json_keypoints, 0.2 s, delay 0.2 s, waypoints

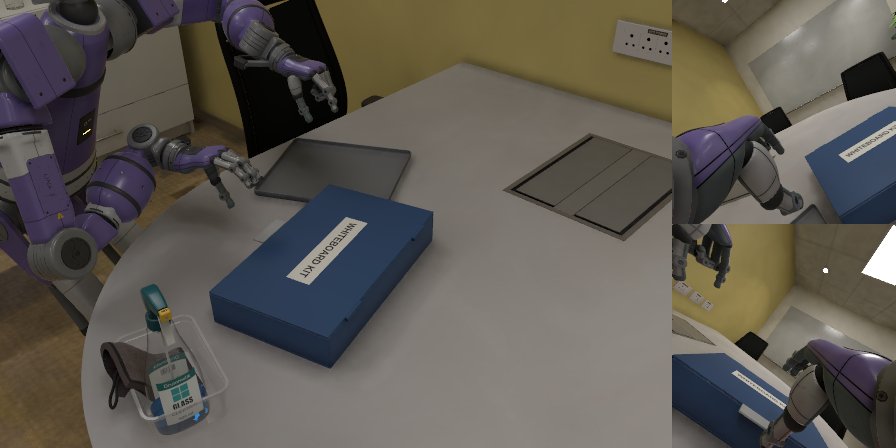R 404 -27 148, 70 -11 -71, 70 -9 71, 88, tips 15 -5 125, 21 98 126, 4 99 125, -12 99 122. L 494 197 226, 44 -25 -86, -84 22 -50, 42, tips 15 -8 124, 15 -86 126, 6 -44 75, -10 -40 66. Base. Camera 983 -1062 847, -29 78 -56, 95 32 -4
{"right": {"points": [320.4, -14.8, 233.2, 366.2, -22.3, 110.0, 442.2, -32.4, 186.5], "thumb": [14.7, -5.0, 124.5], "index": [21.2, 98.0, 125.6], "middle": [3.7, 98.7, 125.5], "ring": [-12.3, 99.3, 121.9]}, "left": {"points": [440.7, 227.3, 329.3, 468.2, 204.0, 210.8, 519.9, 190.5, 241.4], "thumb": [15.1, -8.0, 124.4], "index": [15.0, -85.6, 125.8], "middle": [6.1, -43.5, 74.7], "ring": [-9.8, -40.1, 66.2]}, "base": [0.0, 0.0, 0.000]}

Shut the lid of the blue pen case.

{"right": {"points": [320.3, -14.6, 232.8, 366.3, -22.1, 109.7, 442.1, -32.3, 186.1], "thumb": [14.8, -4.4, 124.5], "index": [21.2, 97.9, 125.6], "middle": [3.8, 98.3, 125.5], "ring": [-12.3, 98.8, 121.8]}, "left": {"points": [440.7, 227.3, 330.3, 468.0, 203.6, 211.8, 519.5, 190.3, 242.2], "thumb": [15.1, -8.7, 124.4], "index": [15.0, -85.8, 125.8], "middle": [5.8, -43.5, 73.8], "ring": [-9.9, -40.6, 65.8]}, "base": [-57.5, -14.8, 0.000]}
